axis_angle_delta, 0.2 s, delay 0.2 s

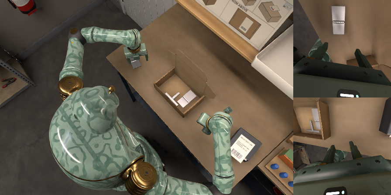R 436 -229 152, 2 27 -96, 26 -93 -26, 45. L 434 273 116, 0 0 -100, 86 -52 0, 86. Base. Camera 161 -331 1225, 14 34 -93, 76 -64 -12

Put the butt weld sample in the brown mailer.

right position: 7.5 1.6 0.7; rotation: 0.88 0.36 -0.31 24.6
left position: 1.4 5.7 -3.4; rotation: 0.01 -0.03 1.00 11.6
base: 0.0 0.0 0.0
